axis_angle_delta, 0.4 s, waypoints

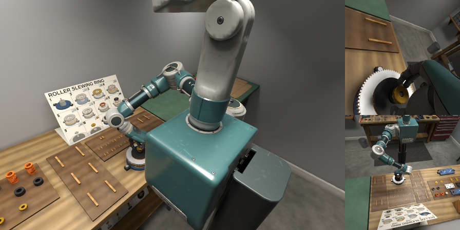R 416 -135 94, -1 0 -100, -64 -77 1, 44, tips 15 17 124, 24 76 125, 7 76 125, -10 41 66, -21 39 60. Base. Camera -78 294 757, 49 -66 -57, -75 -65 11

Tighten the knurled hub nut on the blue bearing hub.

position: 0.0 0.0 0.0; rotation: -0.18 -0.30 -0.94 0.2; gripper: 1.9; thumb: 0.0 1.2 0.0; index: 0.0 -1.4 0.0; middle: 0.0 -1.4 0.0; ring: 0.0 0.0 0.0; little: 0.0 0.0 0.0
base: 0.0 0.0 0.0
